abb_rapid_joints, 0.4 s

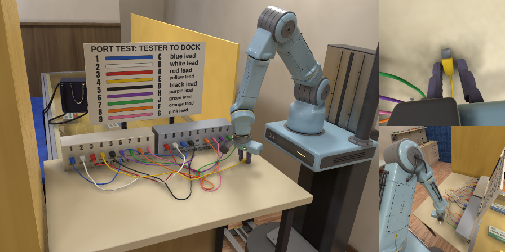R joints -20 45 -15 134 26 17 129, 381 31 14, -18 -8 -98, -41 91 0, 23. Torso joints 588. Base. Camera 1057 973 599, -39 -84 -38, -91 41 5
MoveAbsJ [-20.2,45.2,-15.3,134.1,26.0,17.2,129.4], vmax, fine, tool0;
g_MoveTo 23.0;
Set_torso [588.3];
Set_base [0.0,0.0,0.0];

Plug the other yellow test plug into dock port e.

MoveAbsJ [-20.1,45.1,-15.2,134.1,26.0,17.1,129.3], vmax, fine, tool0;
g_MoveTo 0.0;
